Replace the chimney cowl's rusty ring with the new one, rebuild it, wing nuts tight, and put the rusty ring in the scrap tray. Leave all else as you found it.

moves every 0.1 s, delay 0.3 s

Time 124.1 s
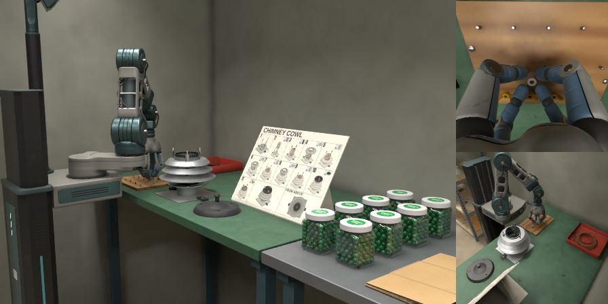C509 R415598750500600500515500599022t500478656i520500656m500520656r480500656e410481700

Rt500505500i495500500m500495500r505500500
Rt500505500i495500500m500495500r505500500
Ri499500500m500499500r500500501
Rt500503498i496500497m500496497r504500497
Rt500506497i491500495m500491495r509500495
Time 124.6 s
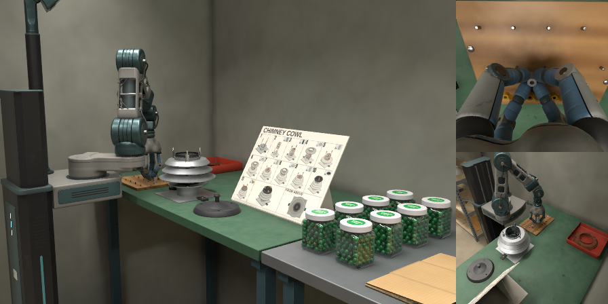C509 R415599750500600500515500599013t500484658i516500658m500516658r484500658e410482700

R500499500t500505497m500490495r510500495
R500496500m500491496r509500496
R500491500
R501481499r508500496
R504470497
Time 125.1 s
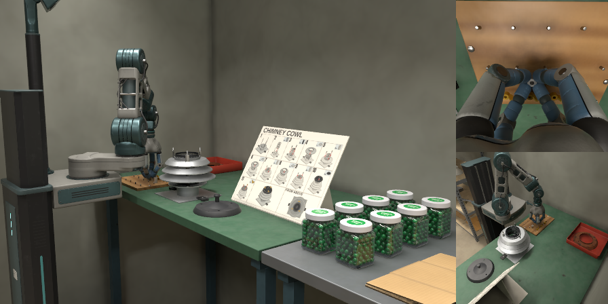C509 R415598750500600500515500599010t500485657i515500657m500515657r485500657e410481700

R510459492
R517453487
R525454482e494496465
R531459477e493496470
R534462475
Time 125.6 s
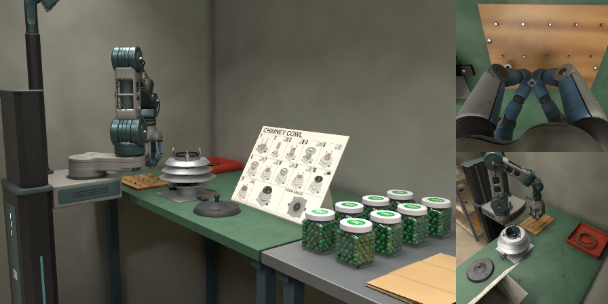C509 R418583748500600501515499599010t500485657i515500657m500515657r485500657e409480689

R535464473
R536465473
R537467472
R540472470
R542478469
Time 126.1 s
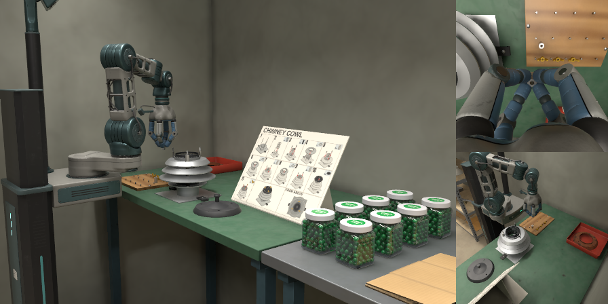C509 R434562735500600501515499599010t500485657i515500657m500515657r485500657e404479672

R544486468
R545493466
R546498466e515501502
R543503468
R531512477
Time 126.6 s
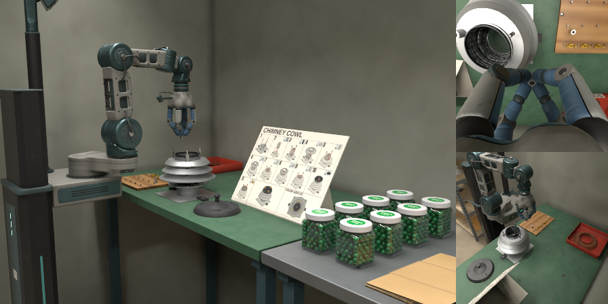C509 R456550719499600501515499599010t500485657i515500657m500515657r485500657e402479670

R518518488
R507517495
R502512498
R500507500
R500505501
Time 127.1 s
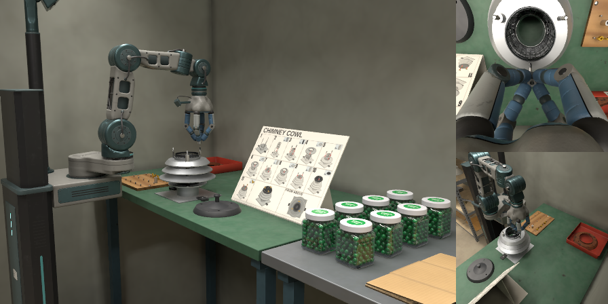C509 R472554707499600500515500599010t500485657i515500657m500515657r485500657e410480671

R500504501
R500503500
R500502500
hold
hold
